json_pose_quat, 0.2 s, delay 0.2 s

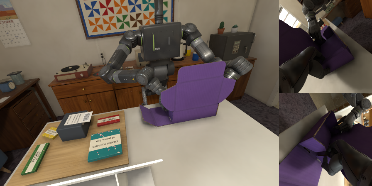R 524 -113 39, 42 -1 -91, 5 100 1, 0, tips 18 38 107, 19 51 108, 7 45 62, -10 43 56, -22 42 51. L 520 96 47, 10 -17 -98, -3 98 -18, 5, tips 15 -29 124, 17 -51 122, 6 -46 60, -10 -43 56, -22 -42 51. Base. Camera 1023 -314 458, -87 9 -49, 16 98 -10
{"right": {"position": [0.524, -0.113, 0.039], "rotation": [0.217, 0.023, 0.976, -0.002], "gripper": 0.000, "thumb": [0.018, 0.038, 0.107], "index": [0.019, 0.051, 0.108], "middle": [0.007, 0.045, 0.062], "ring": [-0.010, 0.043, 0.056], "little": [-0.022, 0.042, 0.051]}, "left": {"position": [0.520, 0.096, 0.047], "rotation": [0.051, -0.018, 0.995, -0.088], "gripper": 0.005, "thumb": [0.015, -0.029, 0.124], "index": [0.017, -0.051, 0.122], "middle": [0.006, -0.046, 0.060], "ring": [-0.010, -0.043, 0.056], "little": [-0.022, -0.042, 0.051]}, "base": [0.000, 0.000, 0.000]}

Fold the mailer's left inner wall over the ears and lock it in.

{"right": {"position": [0.525, -0.112, 0.038], "rotation": [0.215, 0.022, 0.976, -0.002], "thumb": [0.020, 0.055, 0.097], "index": [0.023, 0.034, 0.092]}, "left": {"position": [0.518, 0.096, 0.024], "rotation": [0.038, -0.020, 0.995, -0.093], "gripper": 0.000, "thumb": [0.017, -0.046, 0.119], "index": [0.018, -0.048, 0.120], "middle": [0.006, -0.045, 0.062], "ring": [-0.011, -0.043, 0.056], "little": [-0.021, -0.042, 0.051]}}
